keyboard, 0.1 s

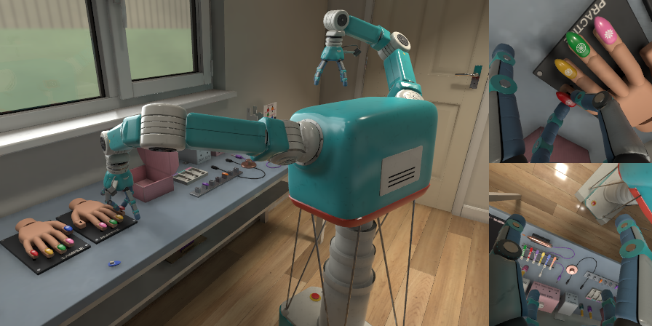R 329 188 1310, 0 100 0, -82 0 -57, 126, tips 0 -73 123, 72 0 123, 0 72 123, -72 0 123. L -378 508 902, -11 99 8, -60 0 -80, 7, tips 0 10 123, 83 0 118, 0 -11 123, -88 0 115. Base. Camera 560, 0 37 93, 100 0 0

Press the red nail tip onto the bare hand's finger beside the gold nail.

L> x7
